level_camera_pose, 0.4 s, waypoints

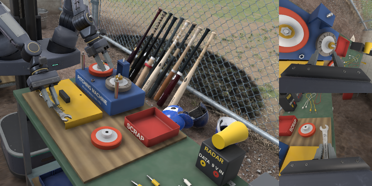R -260 608 913, 50 66 -56, -74 0 -67, 17. L -84 551 1161, 54 81 -23, 64 -57 -52, 46. Base. Camera 736, 6 50 87, 99 -11 0
R435652478550566444426500433017 L479638540554581477564443448046 B500500500

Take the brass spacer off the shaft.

R435652478550566444426500433000 L483636539565571473502462408046
